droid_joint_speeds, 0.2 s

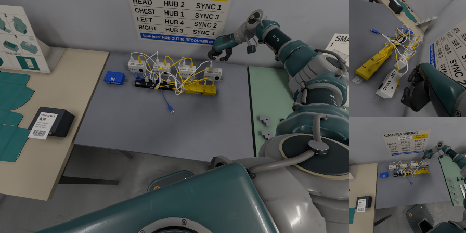R joints 52 57 -56 56 -70 66 98, 582 -398 100, 6 -2 -100, 44 90 1, 8, tips 17 30 106, 18 64 108, 7 44 74, -10 40 66, -21 39 60. Torso joints 775. Base. Head -18 65. Camera 111 -25 673, 39 -13 -91, -31 -95 0

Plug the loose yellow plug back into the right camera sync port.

[0.01, -0.05, -0.01, -0.08, -0.01, 0.00, -0.04, 0.91, 0.000, 0.000, 0.000, 0.000, 0.000, 0.000, 0.000, 0.000, 0.000, 0.000, 0.000, 0.000, 0.000, 0.000, 0.000, 0.000, 0.000, 0.000, 0.00, 0.00, 0.00]
